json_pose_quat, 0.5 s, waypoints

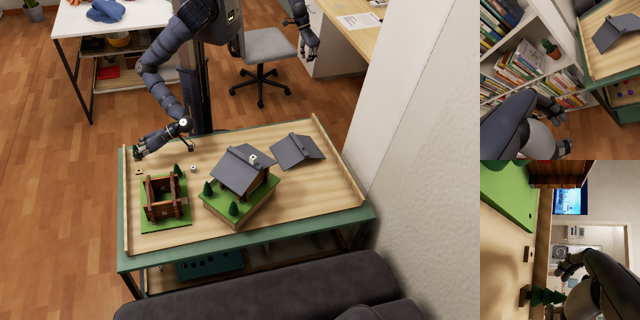R -48 -555 85, -80 -9 -59, -5 -98 21, 44, tips 15 17 124, 24 77 125, 7 76 125, -10 40 66, -21 39 60. L 419 220 217, 0 0 -100, -86 51 0, 24, tips 15 -27 124, 24 -66 125, 6 -66 125, -10 -40 66, -21 -39 60. Base. Camera 761 -1305 1144, -28 61 -74, 91 42 -1
{"right": {"position": [-0.048, -0.555, 0.085], "rotation": [0.083, 0.888, -0.070, -0.446], "gripper": 0.044, "thumb": [0.015, 0.017, 0.124], "index": [0.024, 0.077, 0.125], "middle": [0.007, 0.076, 0.125], "ring": [-0.010, 0.040, 0.066], "little": [-0.021, 0.039, 0.060]}, "left": {"position": [0.419, 0.220, 0.217], "rotation": [0.000, -0.495, 0.869, 0.000], "gripper": 0.024, "thumb": [0.015, -0.027, 0.124], "index": [0.024, -0.066, 0.125], "middle": [0.006, -0.066, 0.125], "ring": [-0.010, -0.040, 0.066], "little": [-0.021, -0.039, 0.060]}, "base": [0.000, 0.000, 0.000]}

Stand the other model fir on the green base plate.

{"right": {"position": [-0.075, -0.557, 0.066], "rotation": [0.082, 0.886, -0.068, -0.452], "gripper": 0.045}, "left": {"rotation": [0.001, -0.495, 0.869, 0.000], "little": [-0.021, -0.039, 0.059]}}
